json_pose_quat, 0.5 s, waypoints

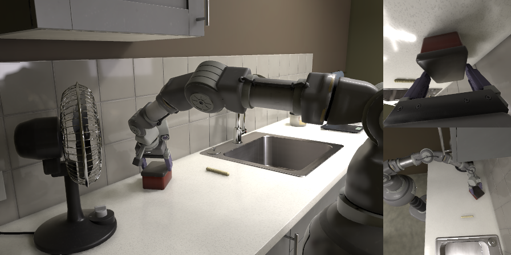R 750 -109 979, 25 -49 -84, 89 46 0, 85. Camera -33 657 1365, 61 -76 -22, -78 -62 -2
{"arm": {"position": [0.750, -0.109, 0.979], "rotation": [0.242, 0.496, 0.820, -0.149], "gripper": 0.085}}

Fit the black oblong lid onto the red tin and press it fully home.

{"arm": {"position": [0.749, -0.108, 0.957], "rotation": [0.240, 0.496, 0.821, -0.149], "gripper": 0.074}}
